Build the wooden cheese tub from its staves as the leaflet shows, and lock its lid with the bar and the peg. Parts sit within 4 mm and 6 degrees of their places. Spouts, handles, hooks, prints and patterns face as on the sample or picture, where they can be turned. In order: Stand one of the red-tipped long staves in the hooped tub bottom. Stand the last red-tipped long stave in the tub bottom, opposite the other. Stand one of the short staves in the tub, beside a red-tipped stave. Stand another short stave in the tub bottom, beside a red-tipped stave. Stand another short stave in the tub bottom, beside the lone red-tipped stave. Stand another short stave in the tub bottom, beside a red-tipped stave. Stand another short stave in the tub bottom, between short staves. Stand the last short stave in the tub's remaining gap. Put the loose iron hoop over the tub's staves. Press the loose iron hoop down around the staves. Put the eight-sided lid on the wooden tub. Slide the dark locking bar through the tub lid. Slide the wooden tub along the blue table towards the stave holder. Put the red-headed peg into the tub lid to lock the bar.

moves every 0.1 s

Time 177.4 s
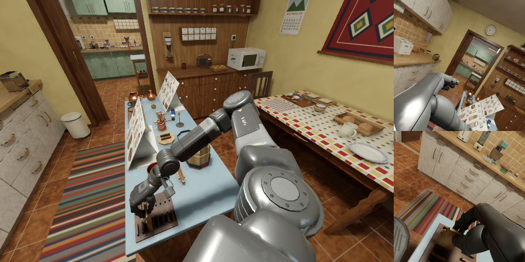C537 R452640312500599485407495463004t515537624i524555626m506556625r490540563l479540556e536558359 L395540299536528589586526457096t515512623i521394624m504394625r487393622l472396602e402604209 E445537

R500470499t502513496m499494498r500500497l501501498e508487500
R501458498l501501498e512482498 Le499500500
R501451498i498493497r500500497l501501498
R500445498l500500498
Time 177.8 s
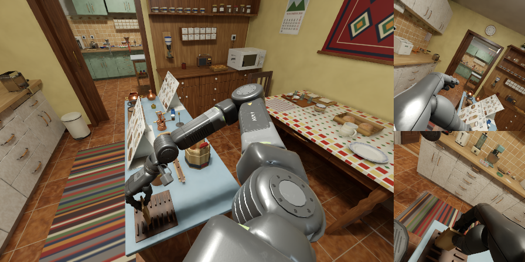C537 R452622313500599485407495463004t515537624i524554626m506556625r490540560l479541554e541552358 L395540299536528589586526457096t515512623i521394624m504394625r487393622l472396602e401604210 E445537

R501444500r500501497l500500498
R503444503
R508447510r500501498l500501498
R514453520
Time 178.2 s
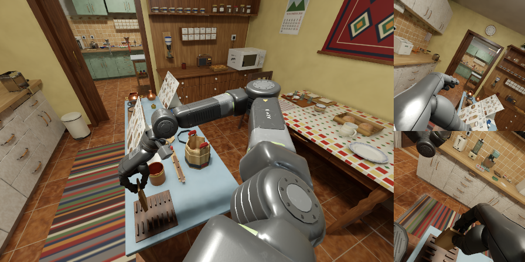C537 R455600316500599485407495463004t515537624i523555626m506555625r490541558l479541552e549548356 L395540299536528589586526457096t515512623i521394624m504394625r487393622l472396602e402604210 E445537

R521463530500501499500r499501498
R526475538500503499500
R527486540500508500500
R525494536500514500500r500502499
